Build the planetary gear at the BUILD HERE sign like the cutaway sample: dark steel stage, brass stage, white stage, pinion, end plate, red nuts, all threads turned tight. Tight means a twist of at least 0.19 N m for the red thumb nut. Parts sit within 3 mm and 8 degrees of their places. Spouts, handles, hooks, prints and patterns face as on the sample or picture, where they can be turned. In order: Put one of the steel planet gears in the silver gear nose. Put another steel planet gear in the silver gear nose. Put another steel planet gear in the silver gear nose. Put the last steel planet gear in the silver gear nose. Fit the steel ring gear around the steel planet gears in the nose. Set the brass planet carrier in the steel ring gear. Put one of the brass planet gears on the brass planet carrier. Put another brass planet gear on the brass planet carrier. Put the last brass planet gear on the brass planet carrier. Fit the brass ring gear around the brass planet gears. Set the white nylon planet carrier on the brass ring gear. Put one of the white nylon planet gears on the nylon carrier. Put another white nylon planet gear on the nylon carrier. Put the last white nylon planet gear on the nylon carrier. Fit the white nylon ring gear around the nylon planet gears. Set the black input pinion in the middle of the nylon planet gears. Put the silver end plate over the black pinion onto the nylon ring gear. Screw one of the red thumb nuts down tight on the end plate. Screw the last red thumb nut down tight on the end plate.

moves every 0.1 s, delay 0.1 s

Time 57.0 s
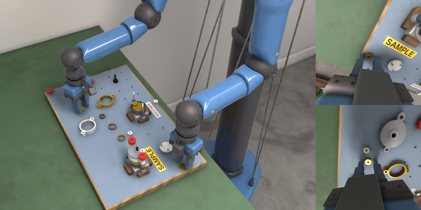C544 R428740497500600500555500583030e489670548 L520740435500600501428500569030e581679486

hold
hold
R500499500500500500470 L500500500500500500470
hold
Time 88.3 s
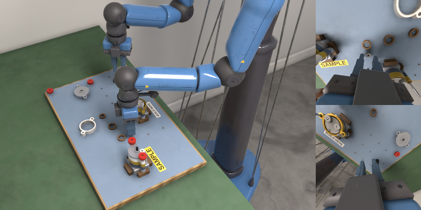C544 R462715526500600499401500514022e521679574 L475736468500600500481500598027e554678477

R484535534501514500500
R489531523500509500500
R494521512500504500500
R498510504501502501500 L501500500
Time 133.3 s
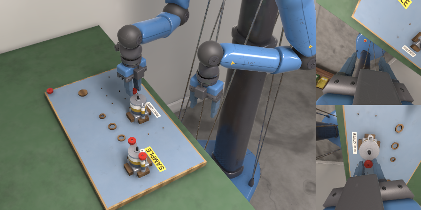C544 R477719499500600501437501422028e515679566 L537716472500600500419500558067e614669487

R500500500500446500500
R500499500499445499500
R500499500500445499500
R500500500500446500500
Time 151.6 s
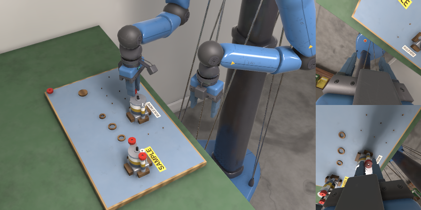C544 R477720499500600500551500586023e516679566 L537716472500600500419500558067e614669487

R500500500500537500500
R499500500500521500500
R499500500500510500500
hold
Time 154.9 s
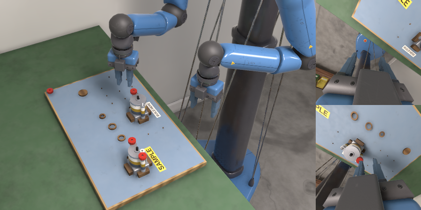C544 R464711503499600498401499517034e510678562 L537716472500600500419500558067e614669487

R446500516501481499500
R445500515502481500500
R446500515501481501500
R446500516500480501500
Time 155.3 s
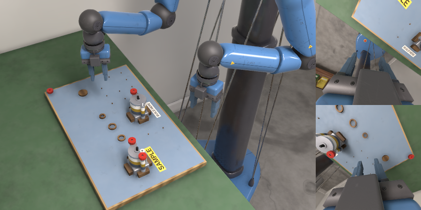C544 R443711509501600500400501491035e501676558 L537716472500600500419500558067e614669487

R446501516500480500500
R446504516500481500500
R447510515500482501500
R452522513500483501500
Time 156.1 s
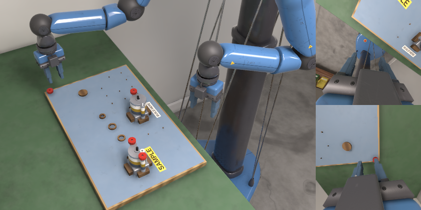C544 R400724521501600500419501441035e473664553 L537716472500600500419500558067e614669487

R486523504500495501500
R495512501500498501500
R499503500
hold
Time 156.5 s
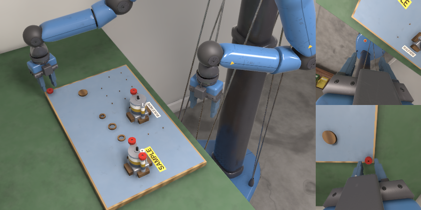C544 R392735523501600500425501434035e464658551 L537716472500600500419500558067e614669487

hold
R500508500
R500515500
R500513500
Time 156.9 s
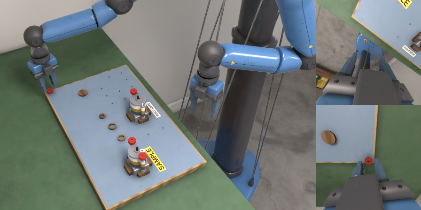C544 R393737523501600500425500434035e464657551 L537716472500600500419500558067e614669487

R500507499
hold
R501500500
R500500500500500501465
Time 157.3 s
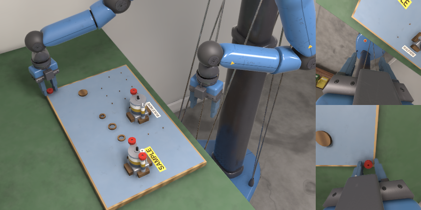C544 R392740523500600500425500434035e463656551 L537716472500600500419500558067e614669487

R500500500
hold
hold
hold
hold
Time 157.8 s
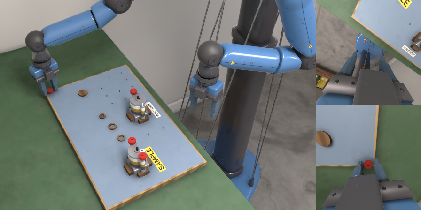C544 R392740523500600500425500434035e463656551 L537716472500600500419500558067e614669487

hold
hold
hold
hold
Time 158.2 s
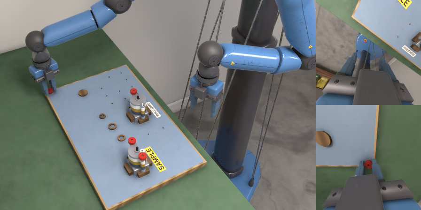C544 R392740523500600500425500434023e463656551 L537716472500600500419500558067e614669487

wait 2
R502490500
R505480499500499500500
R513468494500497500500
R524460490500495499500
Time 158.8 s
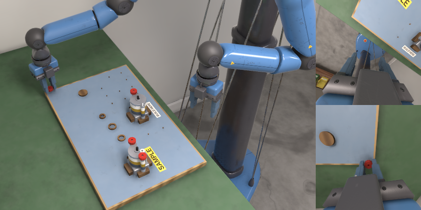C544 R394734522500600500425500433023e469661552 L537716472500600500419500558067e614669487

R532458487500493499500
R537462484500492500500
R542472482500491500500
R547482480500490499500
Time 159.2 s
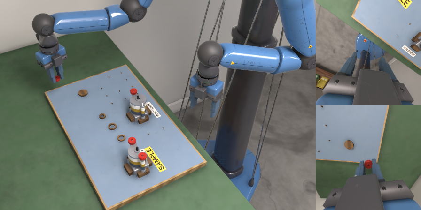C544 R406719517499600500432499427023e478667553 L537716472500600500419500558067e614669487

R550491479500490499500
R551497479500490499500
R551500479500489499500
R551501478500489499500
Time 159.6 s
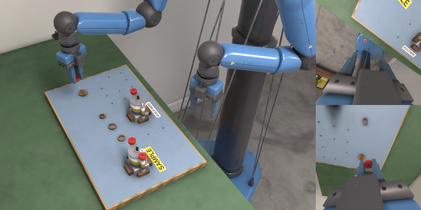C544 R430714507499600500445499416023e495674554 L537716472500600500419500558067e614669487

R551501478500489500500
R551500478500489500500
R551500479500490499500
R550500479500490499500
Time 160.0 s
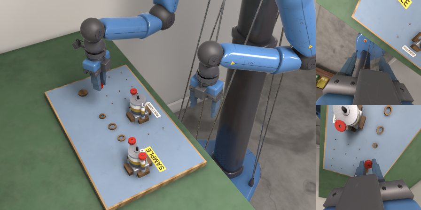C544 R450714499499600500458500409023e503676555 L537716472500600500419500558067e614669487

R550500478500489499500
R550500478499489500500
R548501480499490500500
R543500482500491499500
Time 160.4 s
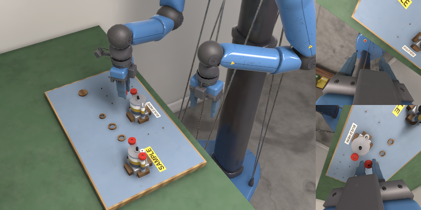C544 R475714489499600500475499403023e512678557 L537716472500600500419500558067e614669487

R529500487500494499500
R515500493
R505500497500499499500
hold
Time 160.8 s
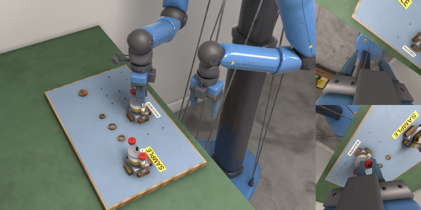C544 R485714484499600500482500402023e513678556 L537716472500600500419500558067e614669487

R499500500500500500500
R500500500
hold
R500504500
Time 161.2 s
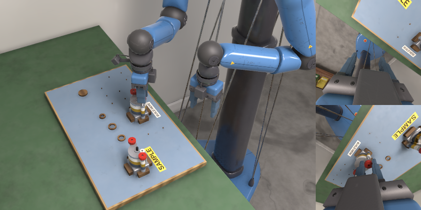C544 R485714484500600500483500402023e513678556 L537716472500600500419500558067e614669487

R500507500
R500508500
R500508500
R500507500
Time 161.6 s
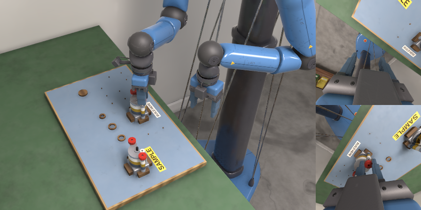C544 R486716484500600500483500402023e513678557 L537716472500600500419500558067e614669487

R500507500
R500504500
hold
hold
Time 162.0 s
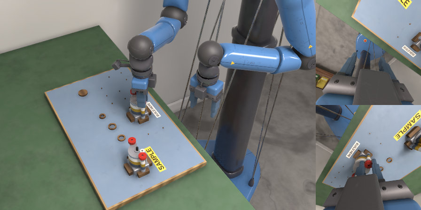C544 R485719484500600500483500402023e513678557 L537716472500600500419500558067e614669487

R500501500500521500500
R500501500500543500500
R500501500500550500500
R500501500500551500500
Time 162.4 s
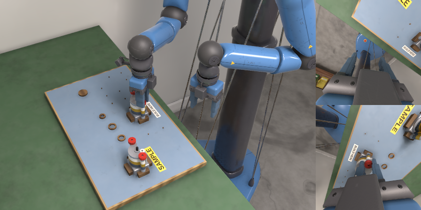C544 R485719484499600500445499416023e513678557 L537716472500600500419500558067e614669487

R500501500500552500500
R501501500500552500500
R501501500500551500500
R501501501499551500500
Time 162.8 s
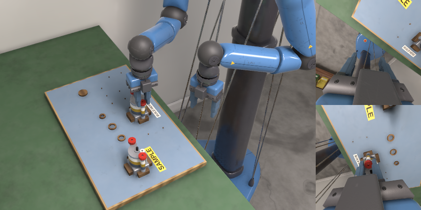C544 R485719484499600500403499478023e513678557 L537716472500600500419500558067e614669487

R501501501499551500500
R501501500500551499500
R501501500500552499500
R501501500499552500500
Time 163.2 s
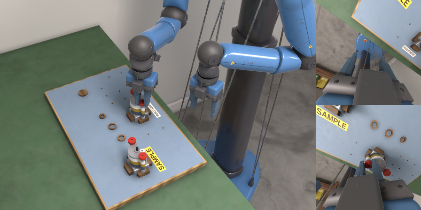C544 R485719484499600500414500551023e513678557 L537716472500600500419500558067e614669487

R501501500499551500500
R501501500500551499500
R501501500500551499500
R501501500499551500500
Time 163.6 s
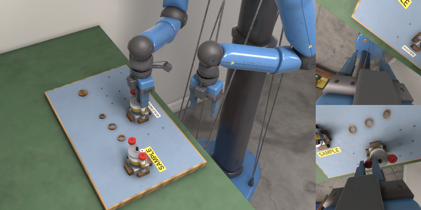C544 R485719484499600500474500597023e513678557 L537716473500600500419500558067e614669487

R501501500499551500500
R501501500499551499500
R501501500499552499500
R501500500499552500500
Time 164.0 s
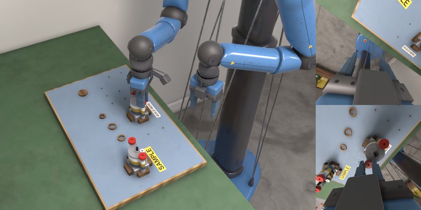C544 R485719484499600500539500592023e513678557 L537716472500600500419500558067e614669487

R501500500499551500500
R501500499499551500500
R501500499499551500500
R501500499499548500510
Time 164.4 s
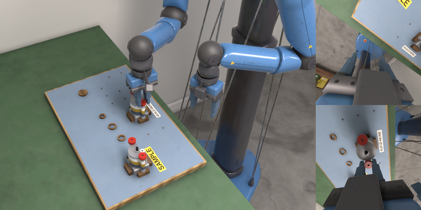C544 R485719484500600500596500529023e513678557 L537716472500600500419500558067e614669487

R500500499499535500505
R500500499499520501500
R500500500500509501500
hold
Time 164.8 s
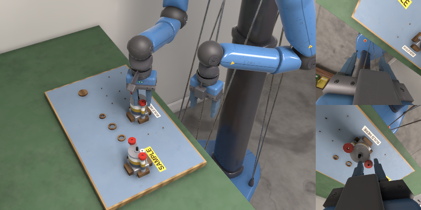C544 R485719484500600500599500484033e513678557 L537716472500600500419500558067e614669487

R500500500
hold
hold
hold
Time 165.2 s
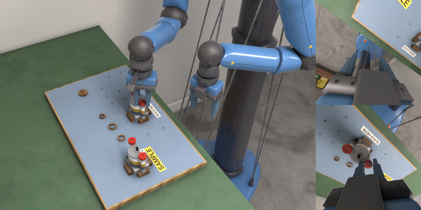C544 R485719484499600500599500484028e513678557 L537716472500600500419500558067e614669487

R500500500500477500500
R500500500500454500500
R500500500500446500500
R500499500500446500500
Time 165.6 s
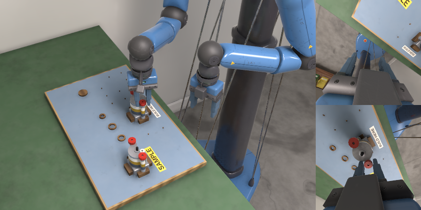C544 R485719484500600500596501527028e513678557 L537716472500600500419500558067e614669487

R500499501500446500500
R500500500500445500500
R500500500500445500500
R500500500500446500500
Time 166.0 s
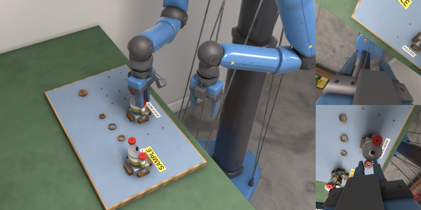C544 R485719484500600499536501593028e513678557 L537716472500600500419500558067e614669487

R500500500500446501500
R500500500500445501500
R500499500501445500500
R500499500501445500500
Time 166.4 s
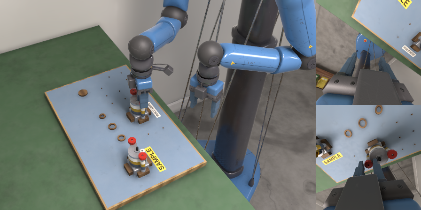C544 R485719484500600500456500590028e513678557 L537716472500600500419500558067e614669487

R500500500500446500500
R500500500500446500500
R500500500500445500500
R500500500500445500500
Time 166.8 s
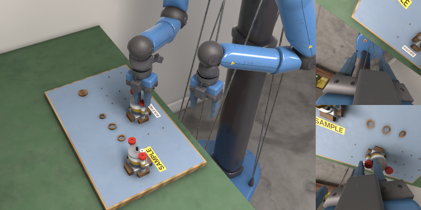C544 R485719484500600499404500528028e513678557 L537716472500600500419500558067e614669487

R501500501500446501500
R501500500500446501500
R500500500501445500500
R499499500501445500500
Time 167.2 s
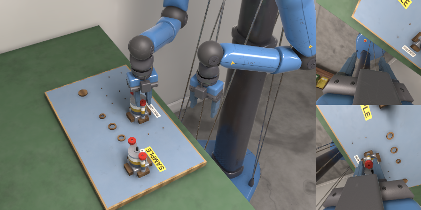C544 R486719484500600499409499458028e514678558 L537716472500600500419500558067e614669487

R500500500500446500500
R500500500500446500500
R500500500500445500500
R500500500500445500500
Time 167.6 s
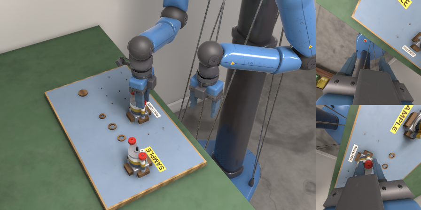C544 R485719484500600500470500405028e513678557 L537716472500600500419500558067e614669487

R500500500500446501500
R500499500500446501500
R500499500500445500500
R500500500500448500491
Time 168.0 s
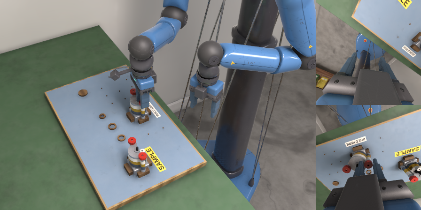C544 R485719484499600500558500419028e513678557 L537716472500600500419500558067e614669487

R500500501500463500500
R500500501500479500500
R499499500500491500500
hold
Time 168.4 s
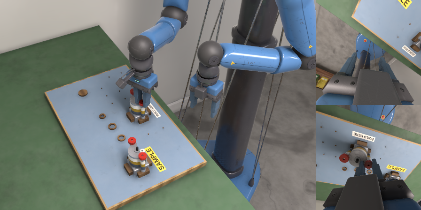C544 R485719484500600499584500446024e514678557 L537716472500600500419500558067e614669487

hold
R500500500500500500494
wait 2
R500500500500523500500
R500500500500546500500
R499500500500554500500
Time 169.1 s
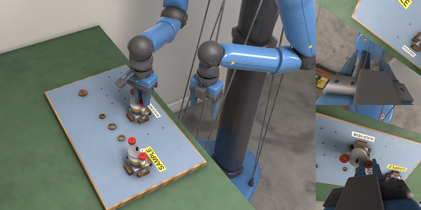C544 R485719484500600500569500428023e513678557 L537716472500600500419500558067e614669487

R499499500500554500500
R499499500500555500500
R499500500500555500500
R500500500500554500500
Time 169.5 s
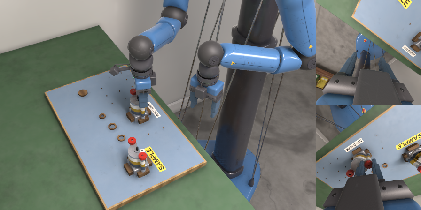C544 R485719484500600500504500400023e513678557 L537716472500600500419500558067e614669487

R500500500500555500500
R499499500499555500500
R499499500499554500500
R500499500499555500500
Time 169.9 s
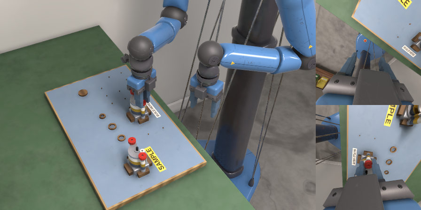C544 R485719484500600500430500429023e513678557 L537716472500600500419500558067e614669487

R500500500500555500500
R500500500500555500500
R500499501500554500500
R500499501499554500500
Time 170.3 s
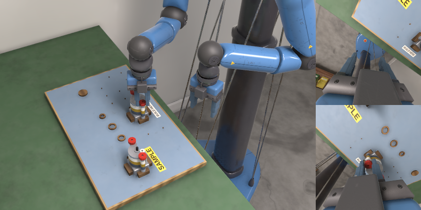C544 R485719484500600500401500514023e513678557 L537716472500600500419500558067e614669487

R500499500500555500500
R500499500500555500500
R500499500500555500500
R500499500500555500500
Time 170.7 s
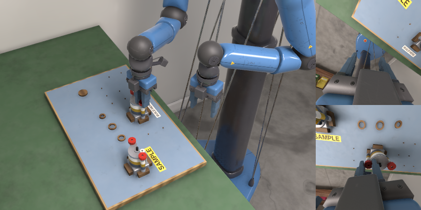C544 R485719484500600500443500582023e513678557 L537716472500600500419500558067e614669487

R500499500500554500500
R500499500500554500500
R500499500500555500500
R500499500500555500500
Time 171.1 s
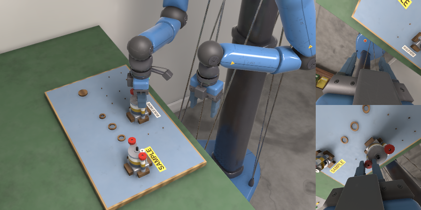C544 R485719484500600500522500598023e513678557 L537716472500600500419500558067e614669487

R500499500500555500500
R500499500499554500500
R500499500499554500500
R500499500500555500500
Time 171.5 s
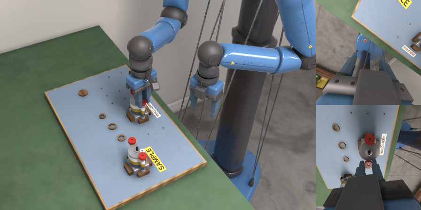C544 R485719484500600500586500550023e513678557 L537716472500600500419500558067e614669487

R500499500500552500510
R500499500500537500505
R500499500500521500500
R500499500500509500500
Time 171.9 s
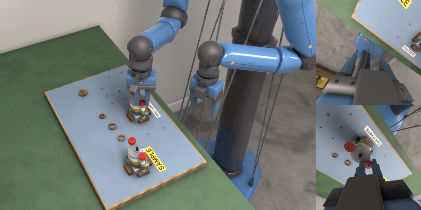C544 R485719484500600500600500491023e513678557 L537716472500600500419500558067e614669487

hold
hold
hold
hold
R500500500500477501500
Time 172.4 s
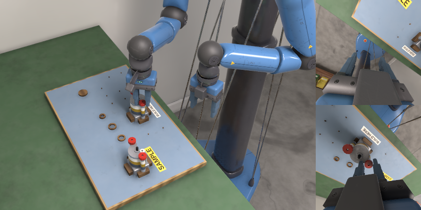C544 R485719484500600500599500483028e513678557 L537716472500600500419500558067e614669487

R500500500500454501500
R500500500500446500500
R500499500500446500500
R500499500500446500500
